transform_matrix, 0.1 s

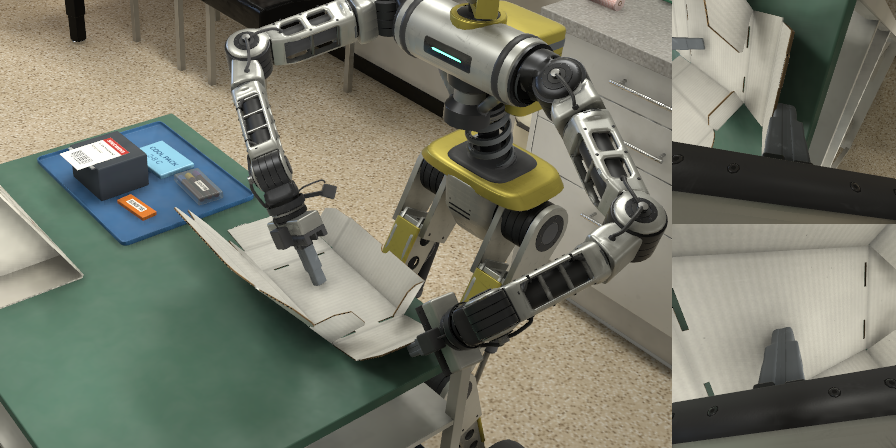R 426 42 16, -11 53 -84, 2 85 53, 0. L 453 324 61, -2 -65 -76, 8 76 -65, 0. Base. Camera 1344 1139 1093, -54 -63 -56, -77 63 4
right matrix: -0.994 0.020 -0.111 0.426 -0.043 0.846 0.531 0.042 0.105 0.533 -0.840 0.016; gripper: 0.000
left matrix: -0.997 0.079 -0.022 0.453 0.074 0.758 -0.648 0.324 -0.035 -0.648 -0.761 0.061; gripper: 0.000
base: 0.000 0.000 0.000

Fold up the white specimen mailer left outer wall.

right matrix: -0.992 0.018 -0.123 0.422 -0.050 0.848 0.528 0.047 0.114 0.530 -0.840 0.002
left matrix: -0.997 0.071 -0.031 0.456 0.070 0.660 -0.748 0.342 -0.033 -0.748 -0.663 0.066; gripper: 0.035
